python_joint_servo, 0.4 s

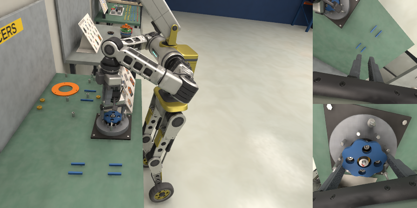R joints 90 -20 -109 67 -84 81 -13, 370 138 81, 2 -15 -99, 99 15 0, 104. L joints 121 67 -95 94 -81 107 -139, 431 383 352, 12 3 -99, -24 97 0, 18. Torso joints 473. Base. Camera 511 1076 824, -32 -76 -56, -94 31 12
right.servo_j([1.571, -0.346, -1.900, 1.166, -1.471, 1.418, -0.224])
right.gripper.move(0.104)
left.servo_j([2.112, 1.171, -1.661, 1.639, -1.410, 1.872, -2.422])
left.gripper.move(0.018)
torso.move(0.473)
base.move(0.000, 0.000, 0.000)

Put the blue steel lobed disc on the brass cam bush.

right.servo_j([1.573, -0.345, -1.900, 1.178, -1.472, 1.416, -0.213])
right.gripper.move(0.094)
left.servo_j([2.113, 1.171, -1.660, 1.640, -1.409, 1.873, -2.422])
